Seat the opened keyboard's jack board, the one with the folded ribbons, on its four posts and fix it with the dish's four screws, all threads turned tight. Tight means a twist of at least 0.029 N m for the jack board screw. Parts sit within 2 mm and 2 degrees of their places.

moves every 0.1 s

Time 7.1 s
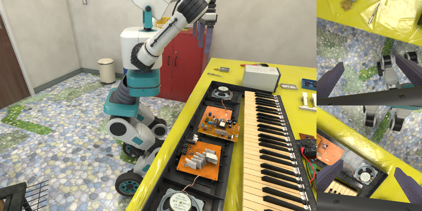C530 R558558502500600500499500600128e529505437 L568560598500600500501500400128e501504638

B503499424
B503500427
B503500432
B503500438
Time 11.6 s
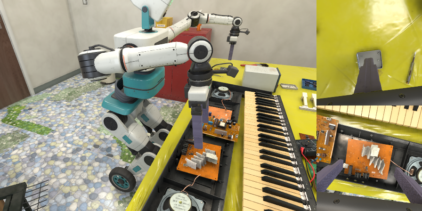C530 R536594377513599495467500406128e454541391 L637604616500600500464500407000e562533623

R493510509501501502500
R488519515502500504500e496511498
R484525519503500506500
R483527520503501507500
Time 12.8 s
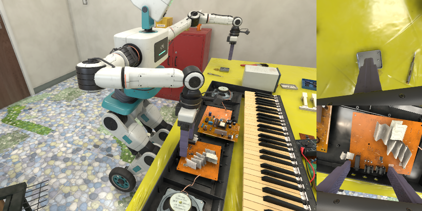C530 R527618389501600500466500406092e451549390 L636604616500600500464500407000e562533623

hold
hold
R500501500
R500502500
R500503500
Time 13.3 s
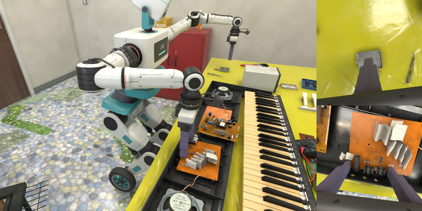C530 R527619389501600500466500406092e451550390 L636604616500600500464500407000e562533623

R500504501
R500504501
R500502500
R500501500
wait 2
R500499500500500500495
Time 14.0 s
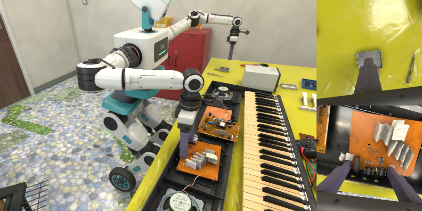C530 R527620389501600500466500406092e451550390 L636604616500600500464500407000e562533623

R500498500
hold
R500499500500500500495
hold
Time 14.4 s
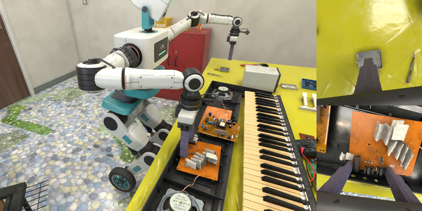C530 R527620389500600500466500406082e451550390 L636604616500600500464500407000e562533623

R500499500500500500495
hold
R500500500500500500495
hold
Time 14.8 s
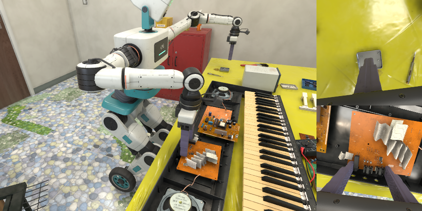C530 R527619389501600500466500406076e451550390 L636604616500600500464500407000e562533623

R500500500500500500495
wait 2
R500500500500501500500
R501500500500502500500
R501500500500503500500
R501500501500504500500
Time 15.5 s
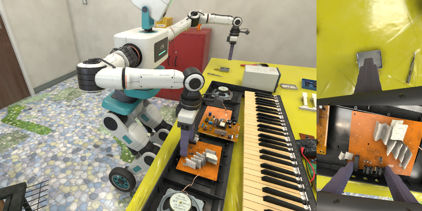C530 R527619389500600500462500407076e451550390 L636604616500600500464500407000e562533623

R501500501500503500500
R501501501500502500500
hold
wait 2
R500500500500501500500
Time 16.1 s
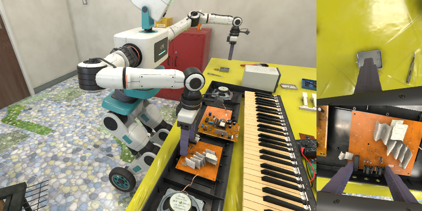C530 R527619389500600500460500408076e452549390 L636604616500600500464500407000e562533623

hold
hold
R500500500500500500516
hold
hold
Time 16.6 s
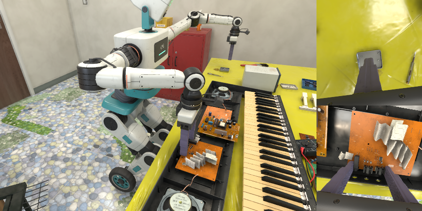C530 R527619389500600500459500409076e452549390 L636604616500600500464500407000e562533623

hold
hold
hold
hold
R500495500
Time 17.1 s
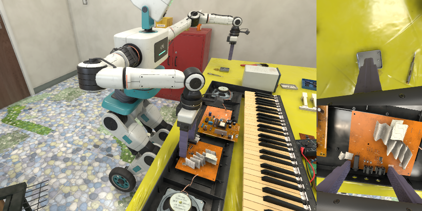C530 R527619389500600500459500409092e452549390 L636604616500600500464500407000e562533623

R499490500
R499487500
R500489500
R500493500
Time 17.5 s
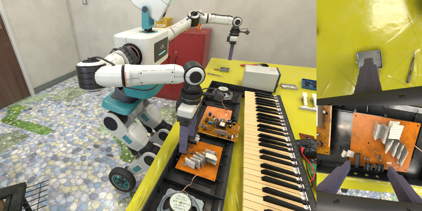C530 R527615389500600500459500409092e451549390 L636604616500600500464500407000e562533623

hold
hold
hold
R501493499500500500536
R502485498
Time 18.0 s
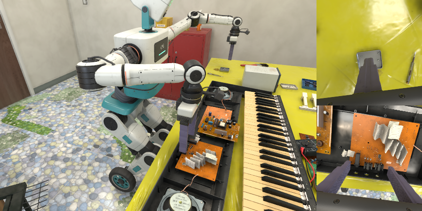C530 R527614389500600500459500409092e452548390 L636604616500600500464500407000e562533623

R506476494499500498500
R511472488498500496500
R518472480497500494500
R522477476497500493500
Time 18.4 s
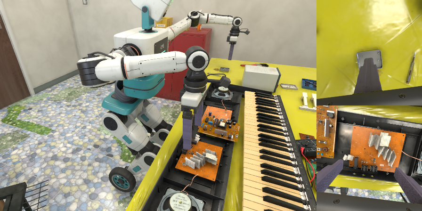C530 R532601384506600497459500409128e454545390 L636604616500600500464500407000e562533623

R518484480497500494500
R512490487498500496500
R506495493499500498500
hold
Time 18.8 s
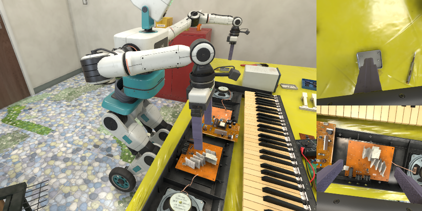C530 R538596378513599495459500409128e456544390 L636604616500600500464500407000e562533623

hold
hold
L498505502500493500513
L496511504500484500500
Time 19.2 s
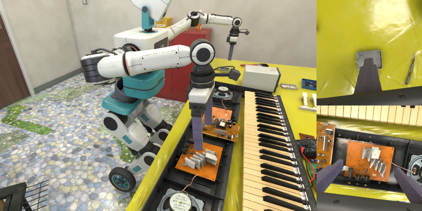C530 R538596378513599495459500409128e456544390 L636605616500600500471500404000e562533624

L493518507500474500500
L491524510500465500500
L490527511499461500500
L490526510499462500500
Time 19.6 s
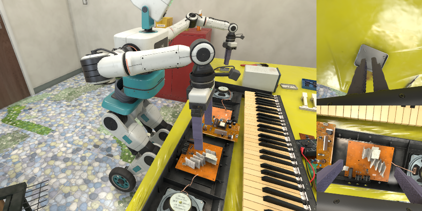C530 R538596378513599495459500409128e456544390 L632616621500600500523500403013e559535628

L491520508500471500500
L494513505500481500500
L498506503500490500500
hold
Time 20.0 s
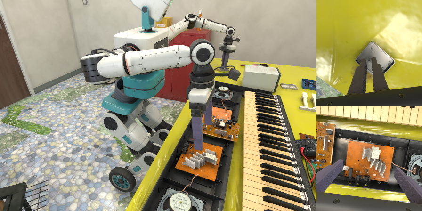C530 R538596378513599495459500409128e456544390 L630621622500600500547500412013e557537631

L500500500
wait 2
L500502500
L500504500
L500507500500500499500
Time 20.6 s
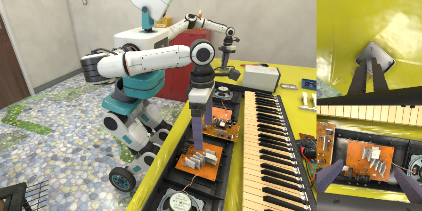C530 R538596378513599495459500409128e456544390 L630622622500600500547500412013e557537631

L500508499
L499508500
L500507500
L500505500
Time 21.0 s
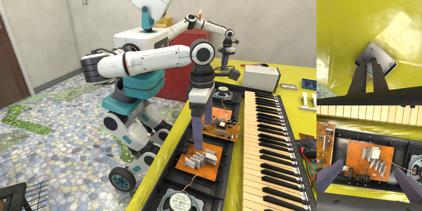C530 R538596378513599495459500409128e456544390 L630625622501600500547500412013e557538631

L500503499
hold
hold
L500501500500500500494
L500500500
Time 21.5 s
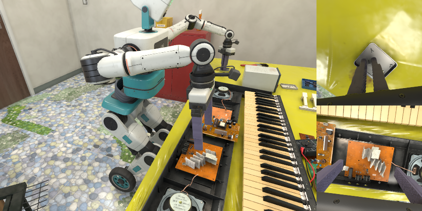C530 R538596378513599495459500409128e456544390 L630626622501600500547500412013e557539631

hold
hold
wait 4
L500498500
L500495500
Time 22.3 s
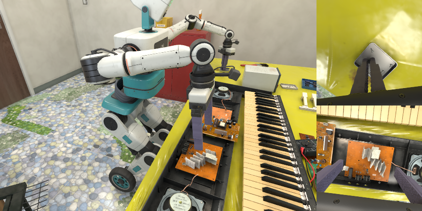C530 R538596378513599495459500409128e456544390 L630625622501600500547500412006e557539631

L499493499
L499493498
L498497495500500501500
L497501493
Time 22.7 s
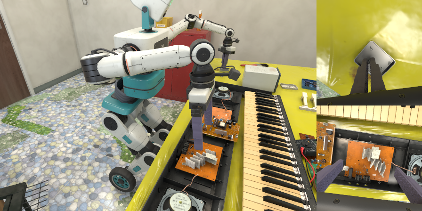C530 R538596378513599495459500409128e456544390 L629623621500600500547500412006e557538631

L498505495
L500506498
L500505499
L500503500
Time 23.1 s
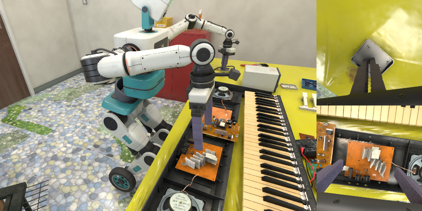C530 R538596378513599495459500409128e456544390 L629625620500600500547500412006e557538631

hold
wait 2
L500500500500500500504
hold
hold
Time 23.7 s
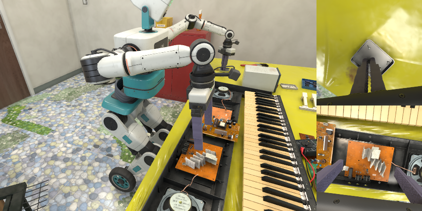C530 R538596378513599495459500409128e456544390 L629625620500600500547500412006e557538631

hold
hold
hold
L500497500
